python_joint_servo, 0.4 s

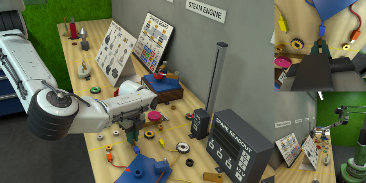R joints 78 74 -113 103 -111 73 -78, 685 -153 29, 0 0 -100, -95 -32 0, 16. Torso joints 528. Base. Camera 477 -788 683, 29 79 -54, 94 -34 0
arm.servo_j([1.368, 1.297, -1.965, 1.796, -1.938, 1.266, -1.354])
arm.gripper.move(0.016)
torso.move(0.528)
base.move(0.000, 0.000, 0.000)

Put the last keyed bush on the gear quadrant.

arm.servo_j([1.374, 1.303, -1.948, 1.812, -1.931, 1.284, -1.352])
arm.gripper.move(0.008)
